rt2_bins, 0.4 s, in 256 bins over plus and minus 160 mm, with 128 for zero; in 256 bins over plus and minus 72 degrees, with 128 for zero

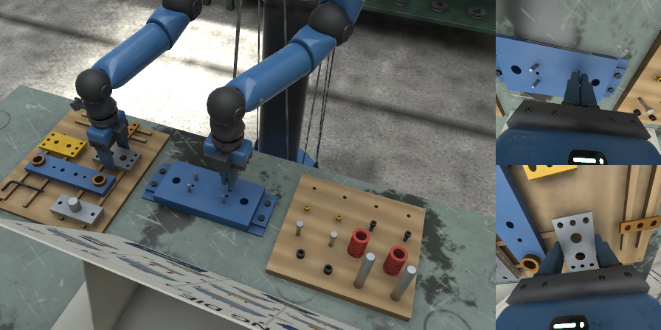R 453 -344 14, 0 0 -100, -99 14 0, 58. L 490 -40 53, -1 0 -100, 14 99 0, 6. Base. Camera 1111 138 842, -64 -14 -75, -22 98 1

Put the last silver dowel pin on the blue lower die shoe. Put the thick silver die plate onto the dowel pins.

0 128 128 128 128 128 128 125 128 128 121 128 128 128 254 128 128 128
